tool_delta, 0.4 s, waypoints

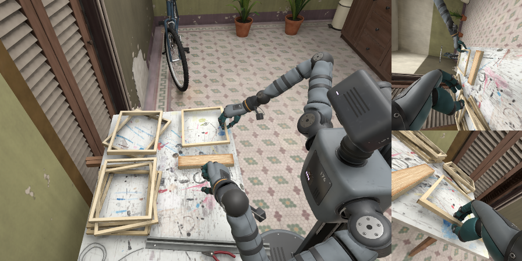R 127 862 865, -23 97 1, -97 -23 4, 4, tips 16 43 122, 24 61 126, 6 62 126, -10 43 56, -22 42 51. L 17 690 444, -54 80 28, -31 12 -94, 24, tips 15 -27 125, 23 -66 125, 6 -66 125, -10 -41 66, -22 -39 59. Camera 896, -2 72 70, 100 2 0

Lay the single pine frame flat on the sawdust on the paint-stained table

R503495516505495500496t502513495i499491497m500494498r500500500l500500500 L500500500500500500499t500500500i500500500m500501500r500500500l500500500
